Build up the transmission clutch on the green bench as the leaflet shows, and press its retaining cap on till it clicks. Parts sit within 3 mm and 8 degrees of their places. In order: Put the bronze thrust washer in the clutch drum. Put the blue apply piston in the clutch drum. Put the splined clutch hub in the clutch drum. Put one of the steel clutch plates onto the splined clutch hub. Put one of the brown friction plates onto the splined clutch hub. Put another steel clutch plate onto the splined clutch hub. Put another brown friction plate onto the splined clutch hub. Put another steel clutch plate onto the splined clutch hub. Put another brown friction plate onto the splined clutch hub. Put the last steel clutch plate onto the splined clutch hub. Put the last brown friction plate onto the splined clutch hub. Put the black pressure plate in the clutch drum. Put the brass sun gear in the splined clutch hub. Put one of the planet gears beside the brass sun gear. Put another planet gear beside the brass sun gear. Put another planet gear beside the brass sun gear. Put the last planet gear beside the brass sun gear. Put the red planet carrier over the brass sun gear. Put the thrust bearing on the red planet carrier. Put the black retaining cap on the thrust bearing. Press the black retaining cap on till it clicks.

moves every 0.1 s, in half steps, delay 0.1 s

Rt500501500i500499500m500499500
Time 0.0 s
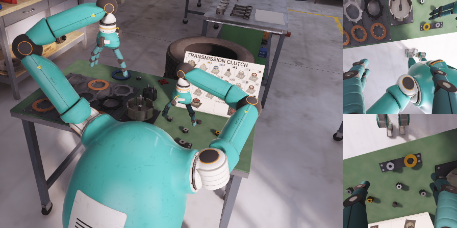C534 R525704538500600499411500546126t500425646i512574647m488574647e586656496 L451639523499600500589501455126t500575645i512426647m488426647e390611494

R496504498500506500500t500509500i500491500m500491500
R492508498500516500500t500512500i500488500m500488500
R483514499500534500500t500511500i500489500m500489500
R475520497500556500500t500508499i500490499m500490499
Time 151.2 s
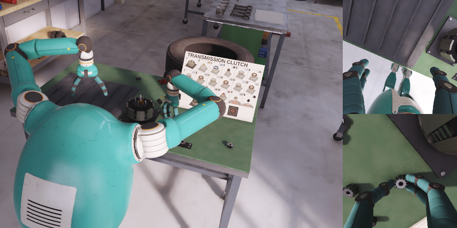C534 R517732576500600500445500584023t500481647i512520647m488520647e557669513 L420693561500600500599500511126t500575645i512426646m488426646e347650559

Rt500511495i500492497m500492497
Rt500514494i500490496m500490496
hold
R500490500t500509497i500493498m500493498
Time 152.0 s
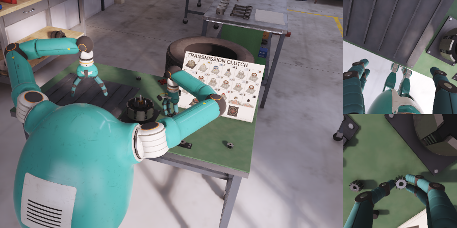C534 R516724577500600500444500583021t500482645i512520646m488520646e557667513 L420693561500600500599500511126t500575645i512426646m488426646e347650559

R442414515500480500500
R425426521500478500500e449462540
R414436524500478500500e438464544
R412444524498478499500e432470544
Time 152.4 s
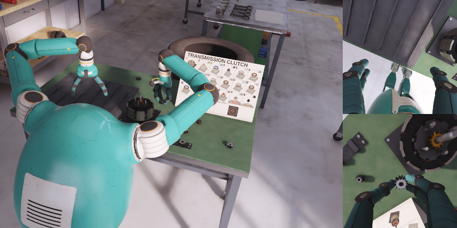C534 R500705581500600500431500573021t500482645i512520646m488520646e546657522 L420693561500600500599500511126t500575645i512426646m488426646e347650559

R413448522500478500500e428472542
R422466522500482500500
R432492519500486500500
R452518513500490500500
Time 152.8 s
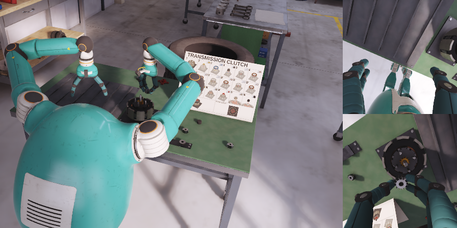C534 R483698585500600500422500562021t500482645i512520646m488520646e532654530 L420693560500600500599500511126t500575645i512426646m488426646e347650559

R477528507
R497524503502498501500
hold
hold
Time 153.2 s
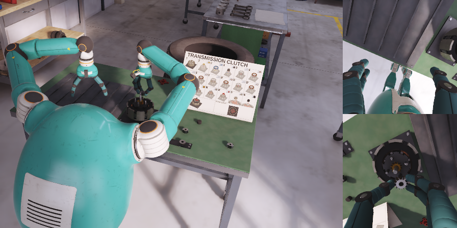C534 R480703586500600500420500560021t500482645i512520646m488520646e530656531 L420693561500600500599500511126t500575645i512426646m488426646e347650559

hold
hold
R499508497498502499500
R497514497497506501500
R497518497
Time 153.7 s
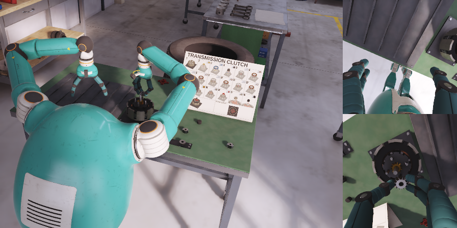C534 R480704586500600499421500562021t500482645i512520646m488520646e530657531 L420693561500600500599500511126t500575645i512426646m488426646e347650559

R500516500500502500500
R500518500
R500518500
R501516498
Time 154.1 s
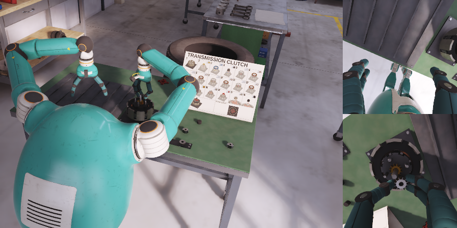C534 R480708586500600499422500563021t500482645i512520646m488520646e531659531 L420693561500600500599500511126t500575645i512426646m488426646e347650559

R501514498500502500500
R500508500500508500500
R498502499500518500500m500492498
R498500499500528500500t500508497
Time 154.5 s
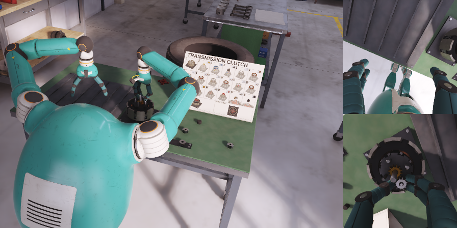C534 R480710586500600500426500568021t500482645i512520646m488520646e531660531 L420693561500600500599500511126t500575645i512426646m488426646e347650559

R498500499500532500500
R500498500500520500500e497492501
R500498500
R500498500500494500500
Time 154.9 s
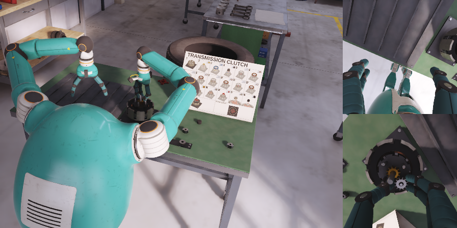C534 R480709586500600500437500578021t500482645i512520646m488519647e531659531 L420692561500600500599500511126t500575645i512426646m488426646e347650559

R501502498500488500500
hold
R500500500500496500500
hold
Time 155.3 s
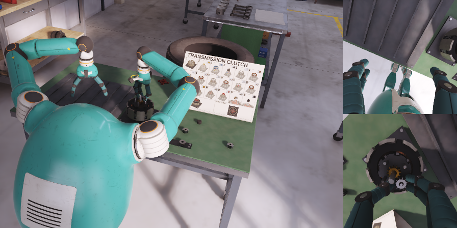C534 R480710586500600500433500574021t500482645i512520646m488519647e531659531 L420693561500600500599500511126t500575645i512426646m488426646e347650559

hold
Rt500506498i500495498m500494498
Rt500502499i500498499m500498499
Rt500499500i500501500m500501500
Rt500498500i500502500m500502500
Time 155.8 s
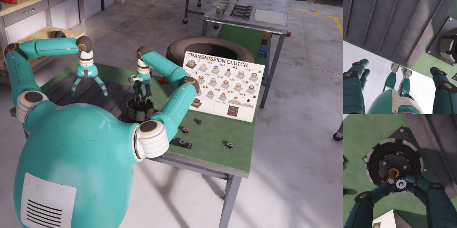C534 R480710586500600500433500574023t500481645i512520646m488520647e531659531 L420693561500600500599500511126t500575645i512426646m488426646e347650559

Rt500497500i500503500m500503500
Rt500497500i500503500m500503500
Ri500502500
Rt500498500i500501500m500501500
Rt500498500i500499500
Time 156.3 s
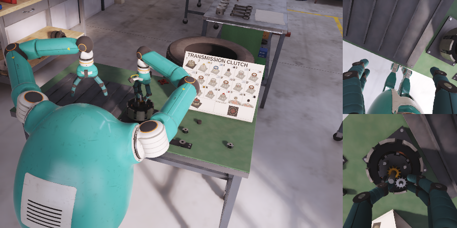C534 R480710586500600500433500574028t500478645i512523646m488524647e531659531 L420693561500600500599500511126t500575645i512426646m488426646e347650559

hold
Rt500498500
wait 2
R501482498t500498501
R501462498
R506440496500502500500t500498501
R515434491t500499500i500501500
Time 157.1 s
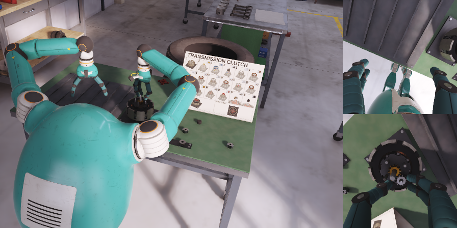C534 R480706586500600500433500574030t500476645i512522646m488524647e531657531 L420693561500600500599500511126t500575645i512426646m488426646e347650559

R539456478500504500500
R562490465500506500500e561492467
R583516454500508500500e581504453
R591530449500510500500e588514443
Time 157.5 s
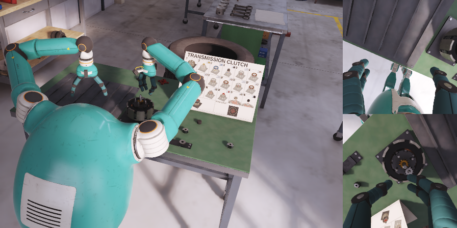C534 R490697580500600500435500576031t500475646i512523646m488524647e542653524 L420693561500600500599500511126t500575645i512426646m488426646e347650559

R595536447500512500500e586518436
R592538448500514500500
R592536448500514500500
R594536448498512499500
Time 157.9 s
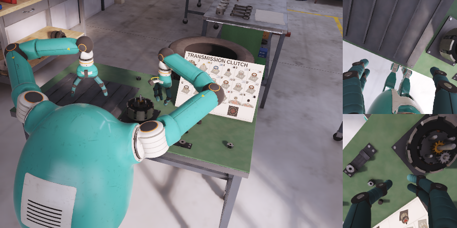C534 R510705569500600501443499582031t500475646i512523646m488524647e560657509 L420693561500600500599500511126t500575645i512426646m488426646e347650559

R595536447498512499500
R589534449500510500500
R576536458500508500500e540500428
R560536466500506500500
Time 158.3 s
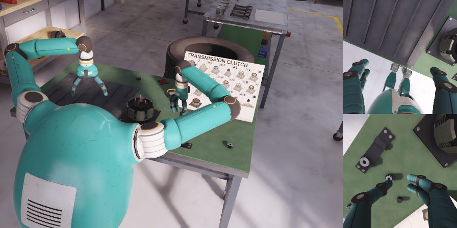C534 R529713558500600501449499586031t500475646i512523646m488524647e571659492 L420693561500600500599500511126t500575645i512426646m488426646e347650559

R535534481498504499500
R515532491
R504520500
hold
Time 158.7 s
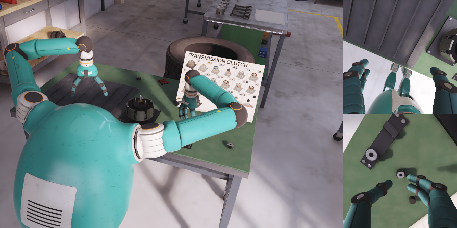C534 R536720554500600500452500587031t500475646i512523646m488524647e573661488 L420693561500600500599500511126t500575645i512426646m488426646e347650559

R500500500
hold
R500502500t500496500i500504500m500504500
R499516502500506500500t500495500i500505500m500505500
R499528502500508500500
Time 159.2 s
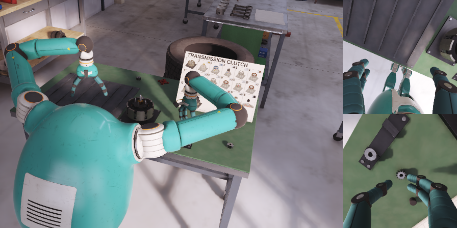C534 R536720554500600500452500587032t500475646i512524646m488524647e573661488 L420693561500600500599500511126t500575645i512426646m488426646e347650559

R499522502500506500500
hold
hold
R500502500
